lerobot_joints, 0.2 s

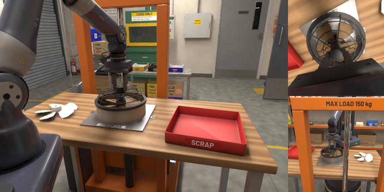R joints 44 35 87 0 58 -12, 389 -317 130, 1 -1 -100, 53 85 -1, 39. Torso joints 544. Base. Camera -437 -262 373, 93 -18 -33, -20 -98 -2
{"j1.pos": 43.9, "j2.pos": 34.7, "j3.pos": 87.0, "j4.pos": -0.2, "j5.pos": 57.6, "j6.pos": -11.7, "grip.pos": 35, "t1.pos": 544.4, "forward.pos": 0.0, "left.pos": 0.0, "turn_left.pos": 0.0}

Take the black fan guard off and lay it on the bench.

{"j1.pos": 43.8, "j2.pos": 33.1, "j3.pos": 85.7, "j4.pos": -0.3, "j5.pos": 60.7, "j6.pos": -11.6, "grip.pos": 0, "t1.pos": 544.7, "forward.pos": 0.0, "left.pos": -0.1, "turn_left.pos": 0.0}
